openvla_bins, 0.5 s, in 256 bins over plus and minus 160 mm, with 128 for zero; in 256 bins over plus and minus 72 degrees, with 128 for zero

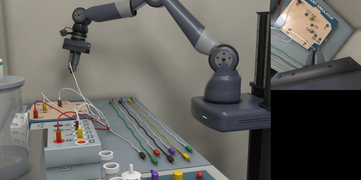R -272 -96 1446, -20 98 5, -92 -20 34, 11. Base. Camera 1237, -2 -98 -20

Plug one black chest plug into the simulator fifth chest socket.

97 175 109 87 145 140 0 128 128 128
